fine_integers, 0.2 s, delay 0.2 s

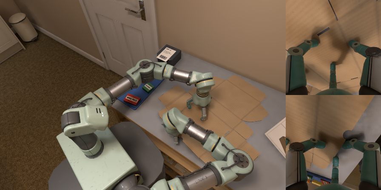R 386 0 8, 20 17 -97, -97 18 -17, 47, tips 0 -30 133, 26 16 133, -25 23 134. L 564 7 17, -1 0 -100, 100 0 -1, 90, tips 0 53 147, 46 -25 147, -46 -28 147. Base. Camera 62 -367 978, 27 55 -79, 79 -59 -14
38567,-43,838,-18536,21995,53,4726,0,-3042,13314,2625,1587,13267,-2489,2286,13356,56409,660,1721,-22191,-22103,153,9031,0,5331,14662,4579,-2534,14663,-4575,-2835,14663,0,0,0

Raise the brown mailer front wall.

39490,130,1373,-19563,19411,1288,4329,0,-3052,13314,2644,1526,13271,-2594,1032,13259,56051,796,-614,-22031,-22005,330,8951,0,5360,14728,4180,-2983,14805,-4476,-2834,14762,8,2,-2
